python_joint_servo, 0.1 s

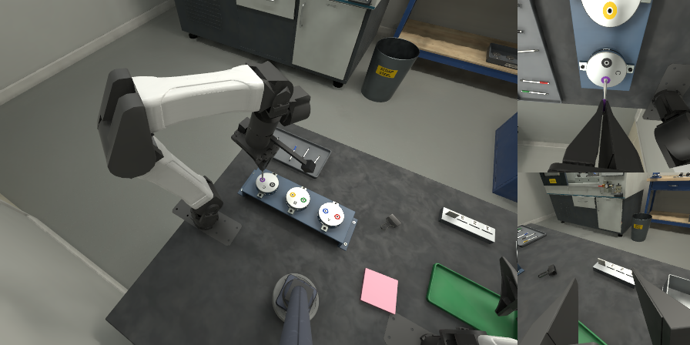R joints -65 3 143 61 18 54, 283 -368 128, 80 53 -27, 58 -80 14, 75. L joints 30 -18 119 84 104 112, 220 210 117, 4 26 -96, -99 16 0, 4. Camera -99 36 633, 48 28 -83, 51 -86 0
right.servo_j([-1.131, 0.060, 2.493, 1.056, 0.308, 0.939])
right.gripper.move(0.075)
left.servo_j([0.526, -0.311, 2.083, 1.467, 1.822, 1.948])
left.gripper.move(0.004)

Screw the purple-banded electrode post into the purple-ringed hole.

left.servo_j([0.526, -0.336, 2.098, 1.403, 1.839, 1.663])
left.gripper.move(0.000)
